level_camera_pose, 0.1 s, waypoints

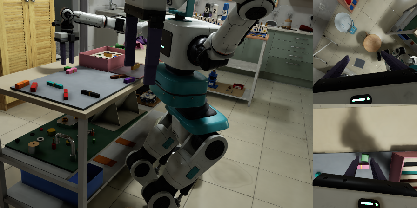R -450 447 1561, 0 100 0, 55 0 83, 44. L -22 184 638, 0 100 0, -38 0 92, 128. Base. Camera 508, 4 38 92, 99 -10 0
R387612640500600500555500583044 L495546409500600500462500592128 B500500500

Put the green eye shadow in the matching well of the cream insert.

R388613640500600500555500583044
